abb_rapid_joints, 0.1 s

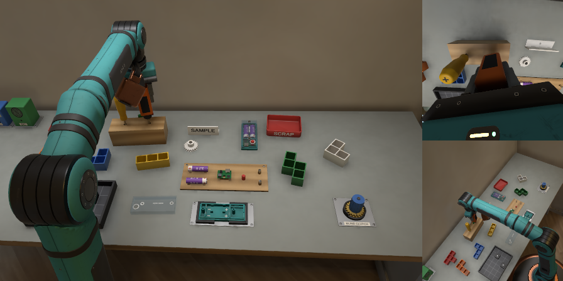R joints -77 5 89 0 86 163, 213 634 171, 0 0 -100, 100 6 0, 42. Base. Camera 308 -332 846, 9 73 -68, 98 -17 -5
MoveAbsJ [-76.6,5.2,88.6,-0.4,86.2,163.4], vmax, fine, tool0;
g_MoveTo 41.9;
Set_base [0.0,0.0,0.0];

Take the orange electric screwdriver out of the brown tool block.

MoveAbsJ [-76.6,5.3,87.2,-0.2,87.6,163.3], vmax, fine, tool0;
g_MoveTo 32.0;
Set_base [0.0,0.1,0.0];
